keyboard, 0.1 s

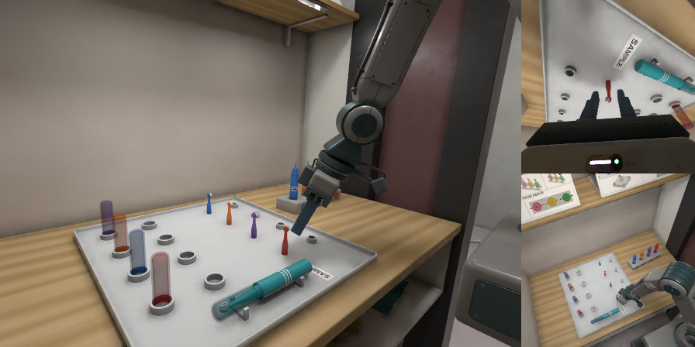R 86 209 518, -39 91 13, -31 0 -95, 33. Base. Camera 284, 1 21 98, 100 -3 0

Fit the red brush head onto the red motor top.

> a4 f9 w1
